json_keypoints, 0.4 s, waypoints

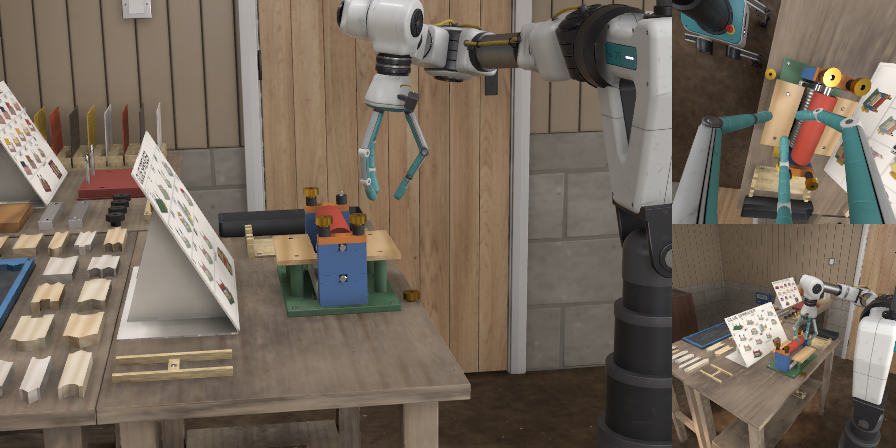R 387 -262 181, 10 -3 -99, 96 -27 10, 41, tips 0 -27 199, 23 13 200, -23 14 199. Base. Camera 713 1594 588, -13 -96 -24, -99 14 -2
{"arm": {"points": [375.3, -258.6, 300.3, 357.9, -253.7, 177.9, 416.4, -269.9, 184.1], "thumb": [0.0, -26.9, 199.3], "index": [23.4, 13.2, 199.6], "middle": [-23.2, 13.8, 199.4]}, "base": [0.0, 0.0, 0.000]}

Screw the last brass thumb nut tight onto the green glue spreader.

{"arm": {"points": [376.9, -258.4, 299.6, 359.3, -253.4, 177.1, 418.0, -269.7, 183.3], "thumb": [0.0, -27.1, 199.3], "index": [22.8, 12.6, 199.4], "middle": [-23.2, 14.4, 199.3]}, "base": [-43.1, 0.1, 0.001]}
